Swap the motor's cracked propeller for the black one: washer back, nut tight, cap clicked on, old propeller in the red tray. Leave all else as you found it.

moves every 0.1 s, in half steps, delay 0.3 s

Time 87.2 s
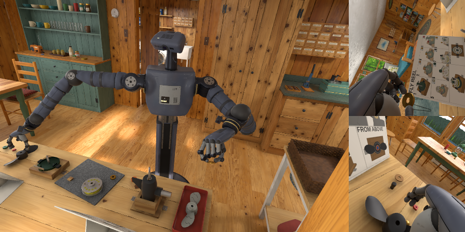C528 R279689474491599486400491500067t515505625i524588626m507586626r490540566l478539560e356591517 L536615377494584446590527533013t518473607i518434608m506456567r490458559l479459553e598623463

R500534500t500503500i500496500m500495500
R500524500t500503500i500496500m500495500
R501516502t500503500i500495500m500494500
R501508502t500503500i500495500m500494500
Rt500504500i500495500m500501500
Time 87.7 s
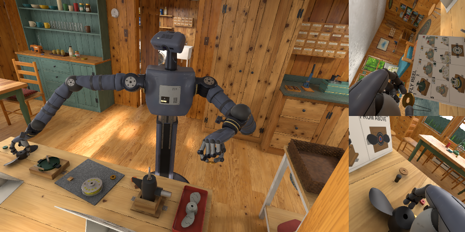C528 R279699474492599486400492500057t515509625i523582626m506579626r490540566l478539560e356599513 L535615377494584446590527533013t518473607i518434608m506456567r490458559l479459553e598623463

Rt500504500i500495500
Rt500500499i500499500m500499500
Rt500507499i500496499m500493498r500500499l501500499
Rt501516498i499492498m500489497r500500497l501500497
Rt502523497i499489498m499489497
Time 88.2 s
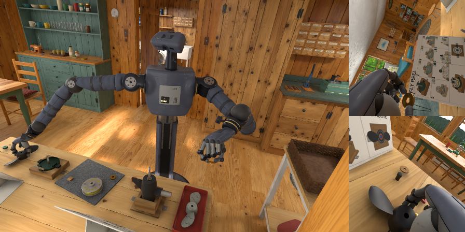C528 R279700474491599486400491500051t515511625i524577626m506577626r490540566l478539560e356600513 L535615377494584446590527533013t518473607i518434608m506456567r490458559l479459553e598623463

Rr500500497l501500497
Rt502523496i499489498m500489497r500500497l501501498
Rl501501498
R500498500r500500497l500500498
R500488500
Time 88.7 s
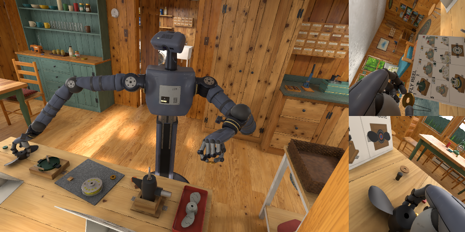C528 R279700474491599486400491500046t515513624i524575625m506574625r490540561l479540555e356600513 L535615377494584446590527533013t518473607i518434608m506456567r490458559l479459553e598623463

R500474500r500501497l500500498
R502452499500498500500
R506436499500496500500 L503500501
R517426497500492500500r500501499l500501499
R529424491500486500500
R542424486500484500500
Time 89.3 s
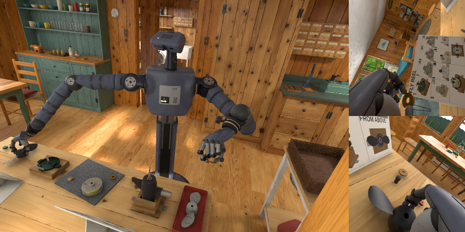C528 R279692474491599486400491499046t515513624i524575625m507574625r490541558l479540553e356591516 L535615377494584446590527533013t518473607i518434608m506456567r490458559l479459553e598623463

R557426479500482500500r499501499l500501499
R573430475500480500500
R583436472499480498500
R586446470501480497500
R590452468501480497500
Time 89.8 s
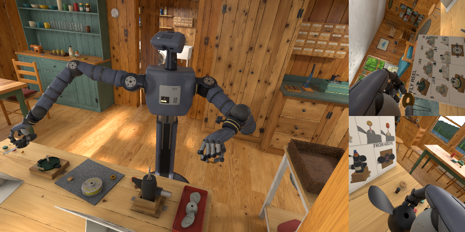C528 R290672470493599485402490485046t515513624i524575625m507574625r490542556l478541551e359572527 L536615377494584446590527533013t518473607i518434608m506456567r490458559l479459553e598623463

R592456467499480498500
R593460466499480498500
R595464465499480498500
R595466465500480500500
R596468467502480499500
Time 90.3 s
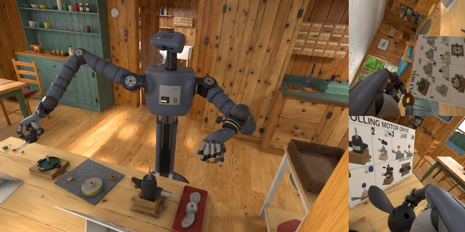C528 R315658461496599484406491467046t515513624i524575625m507574625r490542556l478542551e364560535 L536615377494584446590527533013t518473607i518434608m506456567r490458559l479459553e598623463

R598472466501480497500
R597474464499482498500
R597474464499482498500
R597476464500480500500
R598478466500480500500e497500483
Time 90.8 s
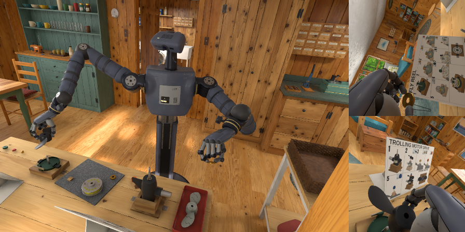C528 R342649452499599484414491450046t515513624i524575625m507574625r490542556l478542551e367556537 L536615377494584446590527533013t518473607i518434608m506456567r490458559l479459553e598623463

R600478465499480498500
R599480463499480498500
R599482463502480499500
R597482464502480499500
R599482463499480498500
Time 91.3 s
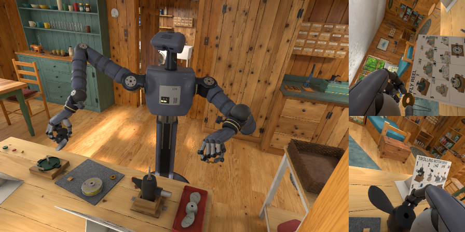C528 R370642442502599483424491435046t515513624i524575625m507574625r490542556l478542551e365558532 L536615377494584446590527533013t518473607i518434608m506456567r490458559l479459553e598623463

R597484464499480498500
R584488469500484500500
R569490475500486500500
R559492478499488498500
R562492477499488498500e507672430
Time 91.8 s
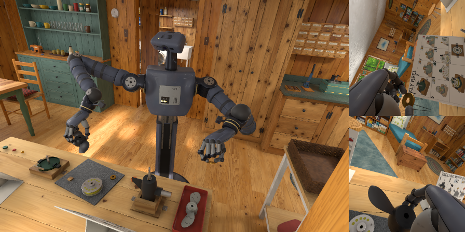C528 R397638432505599485438491422046t515513624i524575625m507574625r490542556l478542551e358576518 L536615377494584446590527533013t518473607i518434608m506456567r490458559l479459553e598623463

R574492472500486500500e530654406
R585490468500484500500
R595488465500482500500
R601490464500480500500
R603490463498480501500e570538396
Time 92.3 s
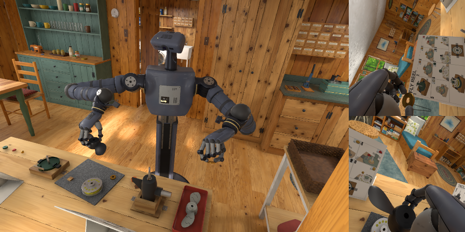C528 R416635426508599485448492415046t515513624i524575625m507574625r490542556l478542551e362615496 L535615377495584446590527533013t518473607i518434608m506456567r490458559l479459553e598623463

R601492464498480501500e563508408 L501498502
R600492465500480500500e566502417
R600494465499482498500e571508426 L500500500
R600496465499482498500
R596500467499480498500
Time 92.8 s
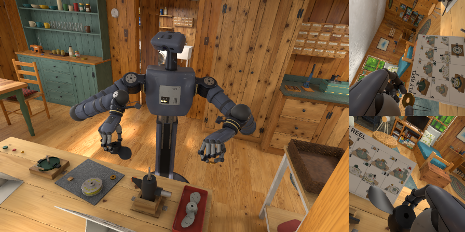C528 R444633416510599487465491407046t515513624i524575625m507574625r490542556l478542551e382624468 L536615377495584446590527533013t518473607i518434608m506456567r490458559l479459553e598623463

R590502468499482498500
R580508471499484498500 L499498503
R562518479500488500500
R541524486500492500500
R518524492499496498500
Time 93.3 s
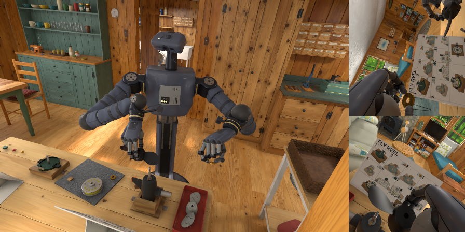C528 R470633406512599489481492402046t515513624i524575625m507574625r490542556l478542551e401626454 L536615377494584446590527533013t518473607i518434608m506456567r490458559l479459553e598623463

R506518499
hold
R498502501
hold
hold
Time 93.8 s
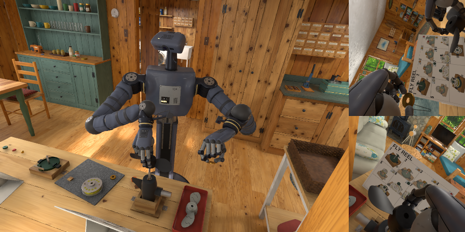C528 R478639404513599490487492401046t515513624i524575625m507574625r490542556l478542551e405629453 L536615377494584446590527533013t518473607i518434608m506456567r490458559l479459553e598623463

R500500500
R499504498
R499508498502500499500
R498510497503500498500
R498510497
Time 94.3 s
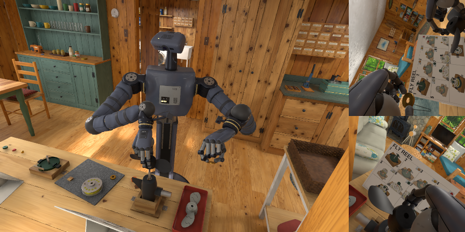C528 R478639403513599490487492401046t515513624i524575625m507574625r490542556l478542551e405629453 L536615377494584446590527533013t518473607i518434608m506456567r490458559l479459553e598623463

R499510498
R498510501
R499510503
R501506502
hold
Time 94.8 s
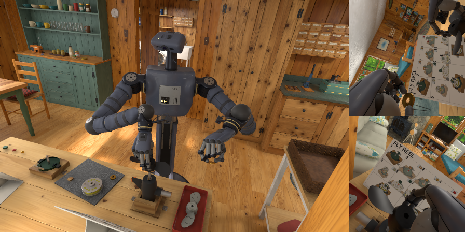C528 R478642403514599491486493401046t515513624i524575625m507574625r490542556l478542551e404631454 L536615377494584446590527533013t518473607i518434608m506456567r490458559l479459553e598623463

hold
R500508500e496496500
R500520500t501521497m500490498r500501499
R498532501
R498542501t501520497m500491498
